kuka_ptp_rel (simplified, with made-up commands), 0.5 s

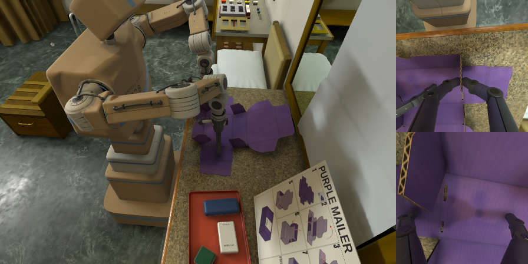R joints 104 -1 -114 75 -69 14 71, 441 -86 5, 4 0 -100, -9 100 0, 126, tips 0 -89 137, 0 89 137. L joints 116 6 -110 100 -69 14 92, 385 93 69, 7 0 -100, 4 100 0, 0, tips 0 7 143, 0 -8 145. Torso joints 376. Base. Camera 411 -737 785, -6 66 -75, 100 9 0

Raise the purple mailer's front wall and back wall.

R: PTP_REL {A1 0.03, A2 0.00, A3 0.03, A4 0.12, A5 -0.02, A6 -0.05, A7 0.11}
R: SET_thumb({thumb_x 0.0, thumb_y -22.2, thumb_z -16.4})
R: SET_index({index_x 0.0, index_y 25.5, index_z -6.2})
L: PTP_REL {A1 0.01, A2 0.07, A3 0.04, A4 0.17, A5 -0.01, A6 -0.06, A7 0.10}
L: GRIP(5.5)
L: SET_thumb({thumb_x 0.0, thumb_y 10.8, thumb_z 3.5})
L: SET_index({index_x 0.0, index_y -17.5, index_z 6.0})
